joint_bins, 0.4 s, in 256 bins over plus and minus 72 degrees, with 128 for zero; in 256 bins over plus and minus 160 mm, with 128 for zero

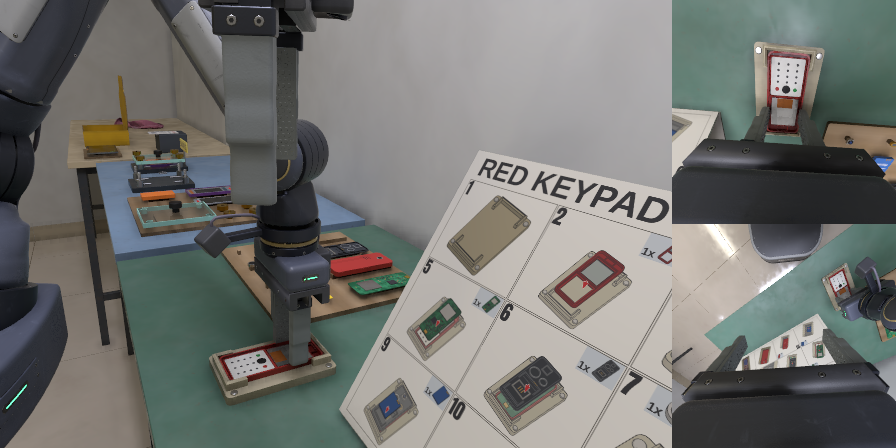R joints -43 28 -15 80 -11 83 31, 443 -43 287, 0 0 -100, 0 100 0, 110. L joints -18 38 -15 110 -19 36 50, 434 164 30, 1 0 -100, -47 88 0, 41. Torso joints 463. Base. Camera 481 -317 336, 1 95 -31, 100 0 3

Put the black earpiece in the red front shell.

128 128 128 128 128 128 128 255 127 124 128 127 129 133 128 96 128 128 128 128
